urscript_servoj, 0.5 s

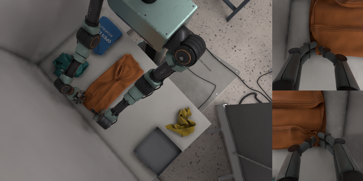R joints 34 -8 40 14 -70 -3, 574 -73 21, 4 35 -94, 100 5 6, 3, tips 0 -11 146, 12 8 147, -12 9 147. L joints 27 -8 50 13 -71 2, 565 82 21, 9 -34 -94, -100 -5 -8, 3, tips 0 10 146, 12 -10 147, -12 -9 147. Torso joints 856. Base. Camera 382 246 1322, -8 -7 -99, -69 73 0
servoj([0.5899, -0.1435, 0.6912, 0.2446, -1.2274, -0.0589]) # right
rq_move(250) # right
set_thumb([0.000, -0.011, 0.146]) # right
set_index([0.012, 0.008, 0.147]) # right
set_middle([-0.012, 0.009, 0.147]) # right
servoj([0.4755, -0.1409, 0.8769, 0.2242, -1.2476, 0.0298]) # left
rq_move(250) # left
set_thumb([0.000, 0.010, 0.146]) # left
set_index([0.012, -0.010, 0.147]) # left
set_middle([-0.012, -0.009, 0.147]) # left
set_torso([0.856])
set_base([0.000, 0.000, 0.0000])

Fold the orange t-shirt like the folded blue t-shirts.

servoj([0.5795, -0.1436, 0.6992, 0.2438, -1.2302, -0.0593]) # right
rq_move(255) # right
set_thumb([0.000, -0.003, 0.143]) # right
set_index([0.012, -0.002, 0.145]) # right
set_middle([-0.012, 0.001, 0.145]) # right
servoj([0.4647, -0.1426, 0.8848, 0.2225, -1.2503, 0.0308]) # left
rq_move(254) # left
set_thumb([0.000, 0.003, 0.144]) # left
set_index([0.012, 0.001, 0.145]) # left
set_middle([-0.012, 0.001, 0.145]) # left
set_base([0.000, 0.000, 0.0001])
